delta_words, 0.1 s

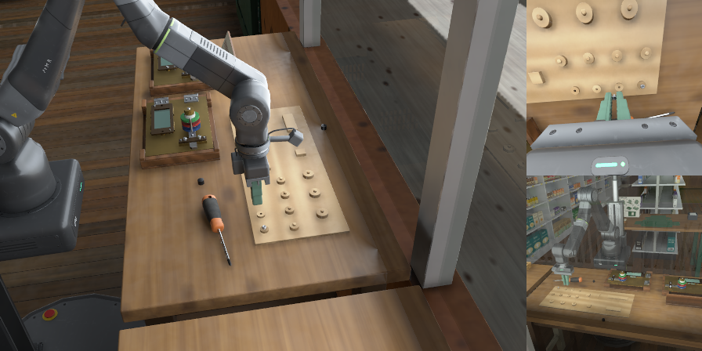R -49 770 923, 0 100 0, 15 0 -99, 8. Base. Camera 815, -3 61 79, 100 4 0

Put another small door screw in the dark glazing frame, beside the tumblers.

R left 31 up 18 away 37 close 3
